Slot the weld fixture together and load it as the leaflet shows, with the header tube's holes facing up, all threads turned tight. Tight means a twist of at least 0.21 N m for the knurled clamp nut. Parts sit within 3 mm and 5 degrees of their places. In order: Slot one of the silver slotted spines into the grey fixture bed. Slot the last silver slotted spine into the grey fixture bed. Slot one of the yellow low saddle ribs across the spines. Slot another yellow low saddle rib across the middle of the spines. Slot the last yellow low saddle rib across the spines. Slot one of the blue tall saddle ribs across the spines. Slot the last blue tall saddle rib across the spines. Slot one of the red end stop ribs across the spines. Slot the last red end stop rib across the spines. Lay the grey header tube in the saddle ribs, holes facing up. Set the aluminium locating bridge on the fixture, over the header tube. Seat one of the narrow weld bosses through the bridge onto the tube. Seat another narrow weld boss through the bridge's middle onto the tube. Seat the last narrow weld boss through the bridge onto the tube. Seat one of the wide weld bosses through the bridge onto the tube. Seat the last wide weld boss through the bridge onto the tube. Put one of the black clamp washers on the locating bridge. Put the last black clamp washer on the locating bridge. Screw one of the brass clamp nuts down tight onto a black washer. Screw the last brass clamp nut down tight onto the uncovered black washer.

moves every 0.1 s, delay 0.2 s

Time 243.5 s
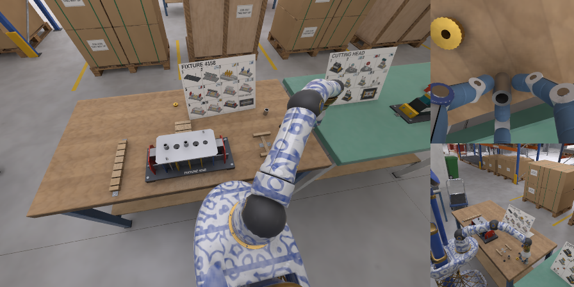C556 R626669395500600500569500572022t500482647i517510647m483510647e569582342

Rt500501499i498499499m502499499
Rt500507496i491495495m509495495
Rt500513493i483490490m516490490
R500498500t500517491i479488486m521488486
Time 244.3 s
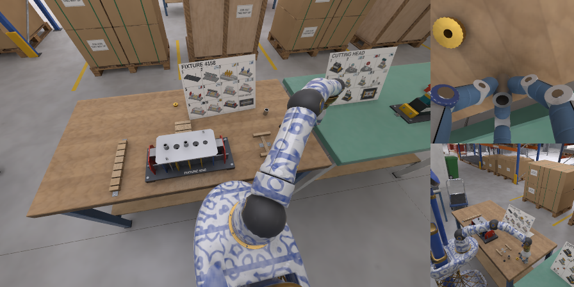C556 R626666395500600500569500572013t500486646i513508646m487508646e569581342

R466472489501501501500
R457474486501501500500
R452478484501501500500
R450481483501501501500
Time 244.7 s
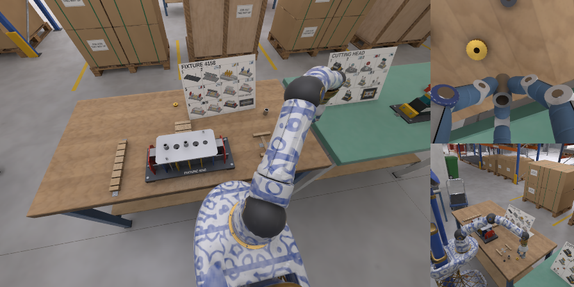C556 R615655392500600502570499572013t500486646i513507646m487508646e561569339

R449483483501501501500
R448484483501501501500
R448485483501501501500e467472474
R448487483501501501500
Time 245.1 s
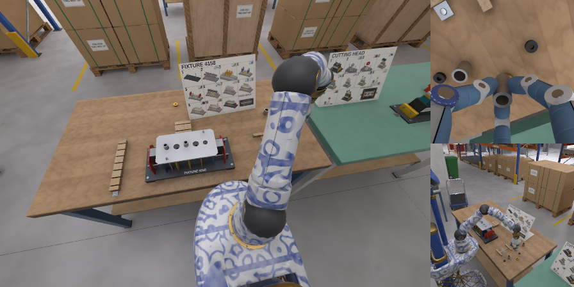C556 R595648385500600505571497571013t500486646i513507646m487507646e546552330

R448488483501501501500
R448488483501501501500
R447488483501501501500
R447489483501501501500
